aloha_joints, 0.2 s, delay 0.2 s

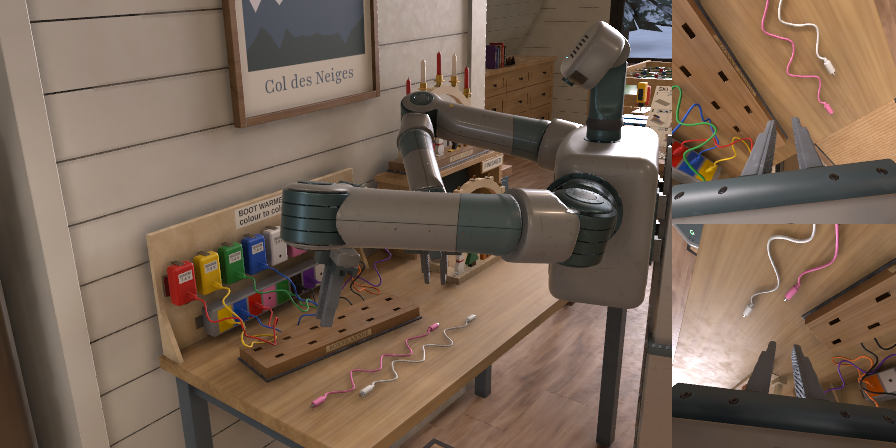R joints 102 9 -112 128 -86 95 14, 405 -102 118, 11 -49 -87, 98 21 1, 26. L joints 102 36 -108 119 -100 85 -55, 558 200 132, 20 17 -97, -66 75 -1, 26. Torso joints 681. Base. Camera -25 1363 784, 40 -86 -32, -91 -41 -5
[1.772, 0.626, -1.883, 2.081, -1.745, 1.475, -0.953, 0.21, 1.778, 0.154, -1.958, 2.225, -1.499, 1.665, 0.242, 0.21, 0.681, 0.000, 0.000, 0.000]

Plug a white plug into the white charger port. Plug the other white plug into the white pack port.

[1.709, 0.697, -1.934, 2.302, -1.784, 1.538, -0.447, 0.21, 1.701, 0.174, -1.981, 2.288, -1.413, 1.601, 0.626, 0.21, 0.680, 0.000, 0.000, 0.000]
